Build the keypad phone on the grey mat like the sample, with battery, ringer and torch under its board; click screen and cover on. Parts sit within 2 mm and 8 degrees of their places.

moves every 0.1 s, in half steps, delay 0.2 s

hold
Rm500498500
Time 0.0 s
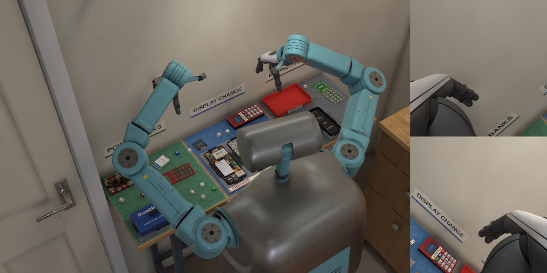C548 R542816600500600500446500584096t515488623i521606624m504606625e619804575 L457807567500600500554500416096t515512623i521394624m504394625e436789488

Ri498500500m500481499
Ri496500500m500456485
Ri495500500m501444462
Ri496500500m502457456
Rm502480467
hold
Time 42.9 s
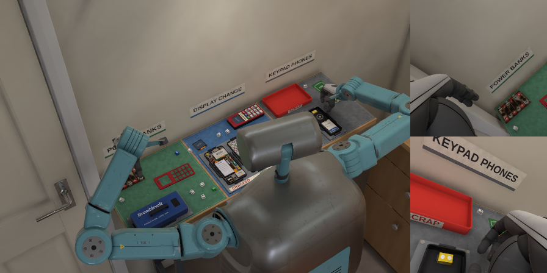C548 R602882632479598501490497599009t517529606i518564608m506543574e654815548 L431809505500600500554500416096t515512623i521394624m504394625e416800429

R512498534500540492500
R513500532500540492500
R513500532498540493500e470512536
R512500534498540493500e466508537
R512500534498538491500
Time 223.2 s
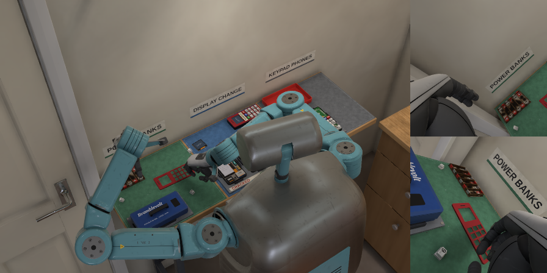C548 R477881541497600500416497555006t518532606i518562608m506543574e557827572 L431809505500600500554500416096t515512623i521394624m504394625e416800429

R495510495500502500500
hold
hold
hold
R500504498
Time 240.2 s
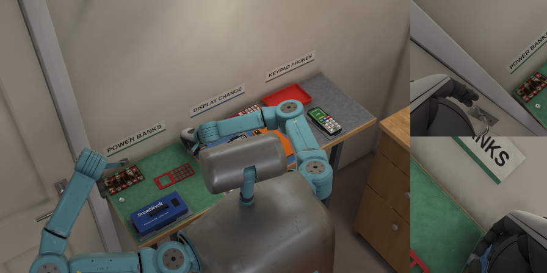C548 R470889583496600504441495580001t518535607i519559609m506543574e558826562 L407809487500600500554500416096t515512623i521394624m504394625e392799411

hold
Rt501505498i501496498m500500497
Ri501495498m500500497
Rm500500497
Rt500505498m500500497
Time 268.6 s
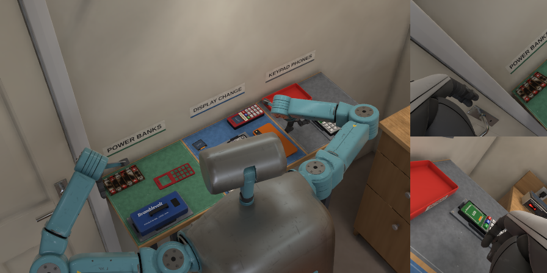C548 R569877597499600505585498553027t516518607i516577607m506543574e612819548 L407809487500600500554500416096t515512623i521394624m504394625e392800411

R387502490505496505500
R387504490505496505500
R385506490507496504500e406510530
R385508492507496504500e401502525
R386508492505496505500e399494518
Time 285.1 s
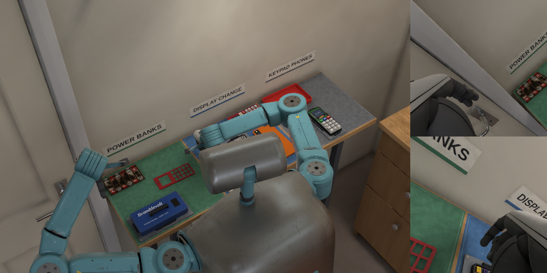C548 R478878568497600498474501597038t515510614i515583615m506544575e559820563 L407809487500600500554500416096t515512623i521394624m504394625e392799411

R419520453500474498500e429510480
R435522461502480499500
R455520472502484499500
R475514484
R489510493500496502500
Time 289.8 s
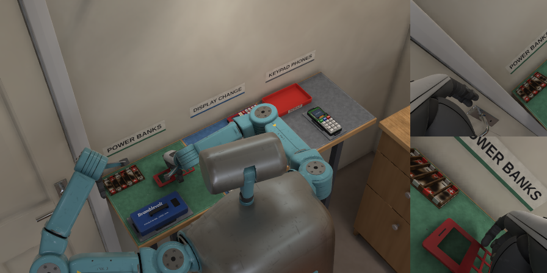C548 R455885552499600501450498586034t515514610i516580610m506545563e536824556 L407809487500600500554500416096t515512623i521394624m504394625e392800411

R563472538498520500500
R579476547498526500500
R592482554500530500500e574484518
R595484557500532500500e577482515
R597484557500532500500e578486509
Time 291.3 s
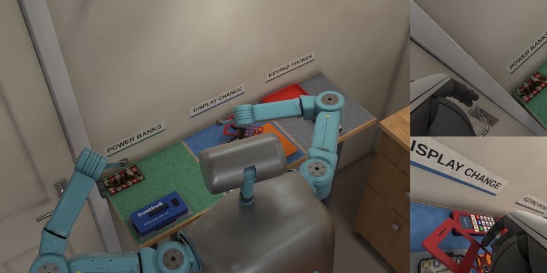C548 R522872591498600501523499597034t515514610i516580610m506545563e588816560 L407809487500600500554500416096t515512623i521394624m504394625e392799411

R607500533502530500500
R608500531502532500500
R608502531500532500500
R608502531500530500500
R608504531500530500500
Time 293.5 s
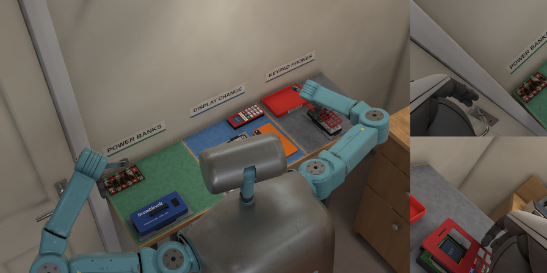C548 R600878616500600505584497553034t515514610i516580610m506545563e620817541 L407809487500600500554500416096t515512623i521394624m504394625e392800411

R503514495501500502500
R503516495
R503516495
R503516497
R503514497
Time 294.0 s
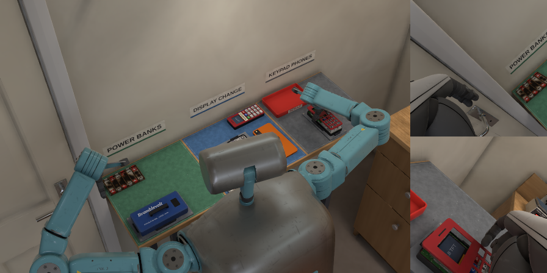C548 R600881615499600506584498553034t515514610i516580610m506545563e621817540 L407809487500600500554500416096t515512623i521394624m504394625e392800411

R500510498502500500500
R500508498
R500506500
R500504500
R500502500
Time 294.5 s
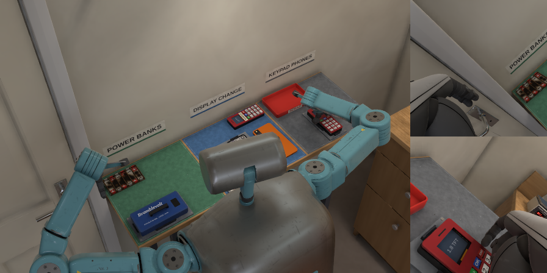C548 R600884615499600507585498553034t515514610i516580610m506545563e621818540 L407809487500600500554500416096t515512623i521394624m504394625e392800411

hold
hold
R500504500
R500506500
R500510500500498502500
R500514500
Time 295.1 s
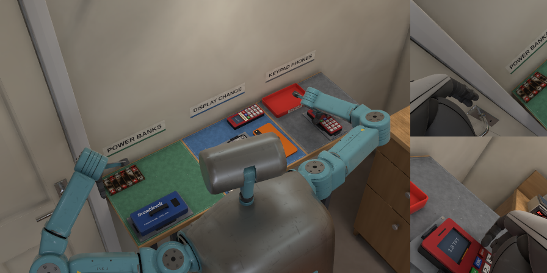C548 R600885615498600507585498553034t516514609i516580610m506545563e621818540 L407809487500600500554500416096t515512623i521394624m504394625e392800411

R502518500
R502522500498500501500
R502526499
R500530498
R500530498
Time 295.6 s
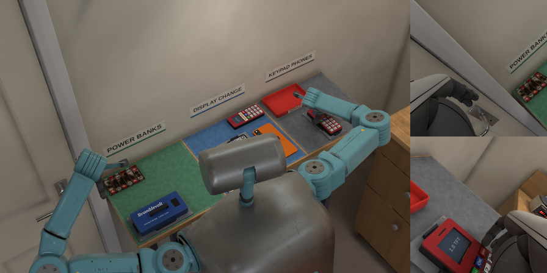C548 R600885615497600507584499554034t515514609i516580609m506545563e621818540 L407809487500600500554500416096t515512623i521394624m504394625e392799411

R502530499498500501500
Rt500505500i500494500
Rt500504500m500499502
R502526499
R502522499t500504501m500499504
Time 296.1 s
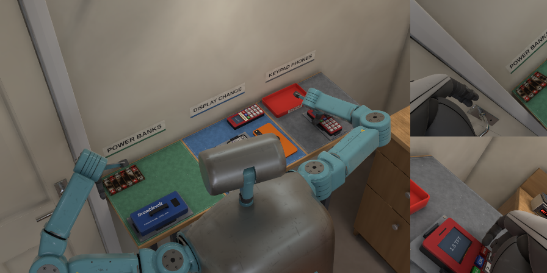C548 R600886615495600507584500554034t515514608i516581608m506545563e621818540 L407810487500600500554500416096t515512623i521394624m504394625e392800411

R502516499
R502510499
R502502500
R500498500
R500494498
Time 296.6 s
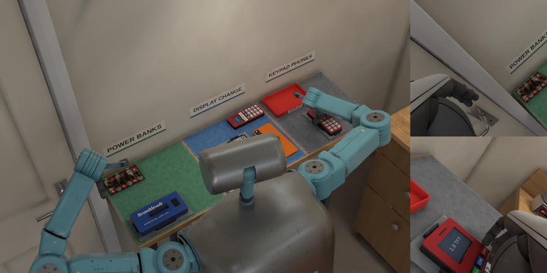C548 R600885615496600506584500554033t515514609i515580609m506544567e621818540 L407809487500600500554500416096t515512623i521394624m504394625e392800411

R500494498t501506499
R500494500
Rt500507499i501493499m500500499
hold
Rt500508498i501492498m500501498
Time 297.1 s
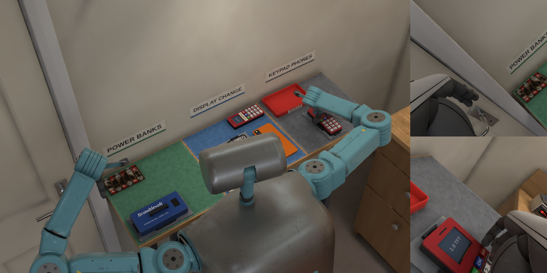C548 R600884615496600506584500554033t516514609i515580610m506544567e622818540 L407809487500600500554500416096t515512623i521394624m504394625e392800411

hold
Rt500509498i501491497m500501497
hold
R500502500
R500504500
R500508500
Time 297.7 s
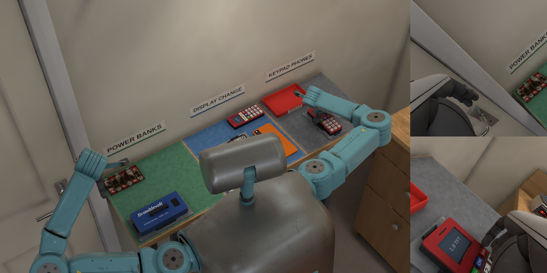C548 R600884615496600506584500554034t516514609i515580610m506545564e622818540 L407809487500600500554500416096t515512623i521394624m504394625e392800411

R500508498t500508499i501492498
R500506498t500503499i500497499
Rt500499500i500500501
R500504500t500498502i500501502
R500502500t500500501i500500501
R500498500t500499502i500501502
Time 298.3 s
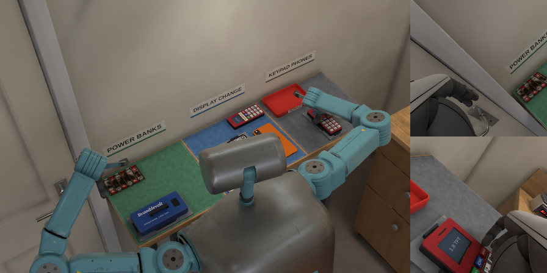C548 R600885615496600506584500554034t516513609i515580610m506545563e622818540 L407809487500600500554500416096t515512623i521394624m504394625e392800411

R500496500t499499503i500502503
R500494500t499493509i500508512m500499502
R500490500t500494510i499507512m500499505
R500490500t500496506i500504507m500499507
R500490500t500496506i500503505m500499507
R500490500t503497504m500500506
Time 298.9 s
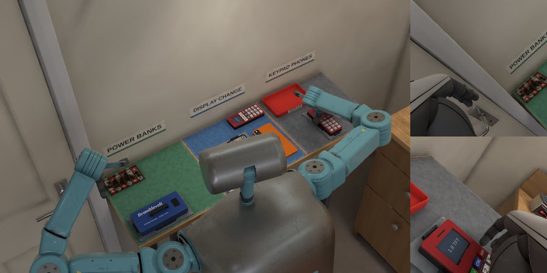C548 R600884615496600506584500554044t515507618i515588621m506544565e622818540 L407809487500600500554500416096t515512623i521394624m504394625e392800411

R500490500i500502502
R500484500t502498501
R500474500m500500501
R503464497499500498500t497499500
R504456491t497499500i500501500
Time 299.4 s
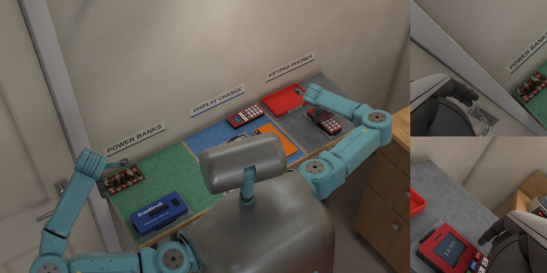C548 R600881615496600506584500554049t518503624i515591625m506544573e622817539 L407809487500600500554500416096t515512623i521394624m504394625e392800411

R510452484497500497500t498493500i500507500
R514450479495500497500t500488499i501512499
R517450473493500496500t500487499i500512498
R515450473493500496500
R515454475493500496500i500504499
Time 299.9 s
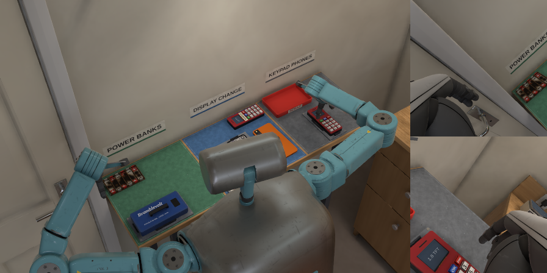C548 R602869612498600504584500554060t515496624i515598625m506543574e625815536 L407809487500600500554500416096t515512623i521394624m504394625e392800411

R514462479495500497500
R510472484496500499500
R507484489496500499500
R503492497
hold
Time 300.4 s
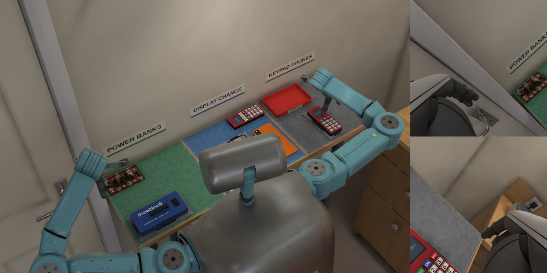C548 R606858605501600499584500554072t515488623i515606623m506543574e628814533 L407809487500600500554500416096t515512623i521394624m504394625e392800411

hold
hold
hold
hold
hold
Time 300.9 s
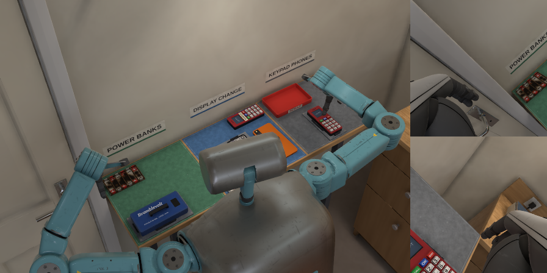C548 R607857605501600498584500554072t515488623i515606624m506543574e628814533 L407809487500600500554500416096t515512623i521394624m504394625e392800411

hold
hold
hold
hold
hold
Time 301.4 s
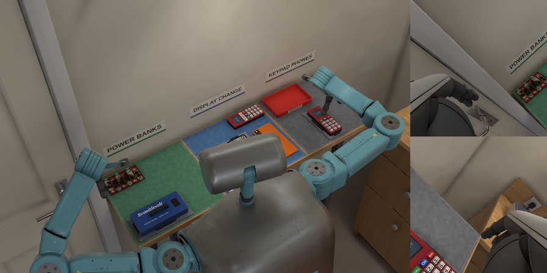C548 R607857605501600498584500554072t515488623i515606624m506543574e628814533 L407809487500600500554500416096t515512623i521394624m504394625e392800411

done
